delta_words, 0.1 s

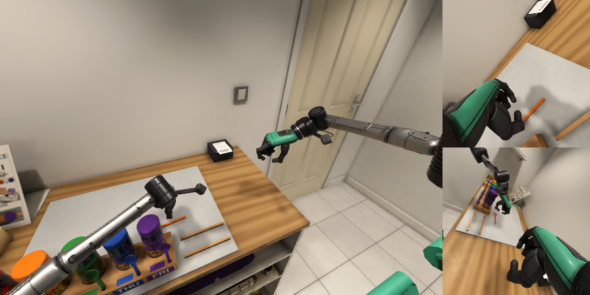R 173 383 509, -26 97 -1, -97 -26 -2, 15, tips 17 26 106, 17 68 108, 7 44 75, -10 41 66, -21 39 60. L -178 511 393, -11 99 -4, 28 -1 -96, 10, tips 17 -29 107, 17 -64 108, 7 -44 74, -10 -40 66, -21 -39 60. Base. Head -23 31. Camera 596, 0 54 84, 100 -1 0

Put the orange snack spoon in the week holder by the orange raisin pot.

R right 0 open 1t500500500i500500499m500500499r500500500l500500500 L left 4 down 23 away 1 tipnear 1 ccw 8 tipleft 3 open 1t500500500i500500500m500500500r500500500l500500500 B500500500
